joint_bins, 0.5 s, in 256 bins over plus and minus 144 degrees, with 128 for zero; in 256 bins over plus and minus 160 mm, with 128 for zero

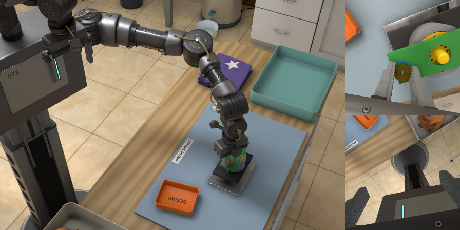R joints 160 -2 -101 96 -60 67 -160, 315 38 1473, 0 0 -100, 0 -100 0, 110. L joints 88 37 -110 61 -70 8 -78, 611 415 997, 0 1 -100, 25 97 1, 23. Torso joints 891. Base. Camera 1213 -418 2281, -51 47 -72, 69 73 -1

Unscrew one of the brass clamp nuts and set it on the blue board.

128 128 128 128 128 128 128 255 127 128 131 127 126 127 180 0 127 128 128 128
